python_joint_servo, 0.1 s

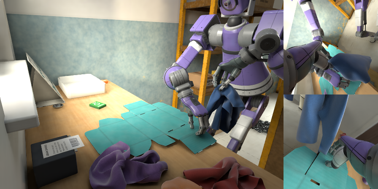R joints 74 3 -54 77 61 -74 -42, 474 136 780, 0 1 -100, -6 100 1, 31, tips 18 25 124, 21 72 125, 4 71 125, -13 72 122. L joints 51 51 -8 135 92 -89 -63, 379 156 948, 41 -11 -90, 34 94 4, 0, tips 10 -38 125, 21 -48 125, 9 -54 129, -13 -47 122. Torso joints 383. Base. Camera 1036 560 1155, -53 -78 -33, -83 55 2
right.servo_j([1.299, 0.049, -0.938, 1.342, 1.069, -1.290, -0.726])
right.gripper.move(0.031)
right.move_thumb(0.018, 0.025, 0.124)
right.move_index(0.021, 0.072, 0.125)
right.move_middle(0.004, 0.071, 0.125)
right.move_ring(-0.013, 0.072, 0.122)
left.servo_j([0.890, 0.891, -0.138, 2.360, 1.610, -1.553, -1.094])
left.gripper.move(0.000)
left.move_thumb(0.010, -0.038, 0.125)
left.move_index(0.021, -0.048, 0.125)
left.move_middle(0.009, -0.054, 0.129)
left.move_ring(-0.013, -0.047, 0.122)
torso.move(0.383)
base.move(0.000, 0.000, 0.000)

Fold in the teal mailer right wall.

right.servo_j([1.291, 0.051, -0.943, 1.329, 1.060, -1.281, -0.737])
right.gripper.move(0.016)
right.move_thumb(0.016, 0.030, 0.123)
right.move_index(0.021, 0.068, 0.124)
right.move_middle(0.004, 0.069, 0.125)
left.servo_j([0.896, 0.896, -0.127, 2.369, 1.623, -1.554, -1.086])
left.move_thumb(0.019, -0.072, 0.109)
left.move_index(0.018, -0.030, 0.116)
left.move_middle(0.005, -0.037, 0.120)
